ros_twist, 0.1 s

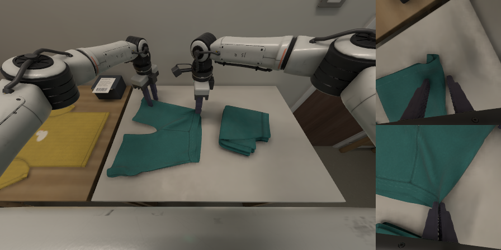R 535 -45 857, -1 0 -100, 100 0 -1, 3. L 635 179 815, -1 0 -100, 92 -39 -1, 40. Base. Head 0 54. Camera 142 0 1290, 58 0 -81, 0 -100 0

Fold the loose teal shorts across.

right_twist: {linear: {x: 0.000, y: 0.000, z: 0.000}, angular: {x: 0.00, y: 0.00, z: 0.00}}
right_gripper: {position: 0.000}
left_twist: {linear: {x: 0.001, y: 0.006, z: -0.002}, angular: {x: 0.00, y: 0.00, z: 0.00}}
left_gripper: {position: 0.040}
cmd_vel: {linear: {x: 0.000, y: 0.000}, angular: {z: 0.00}}
head: {pan: 0.00, tilt: 0.00}
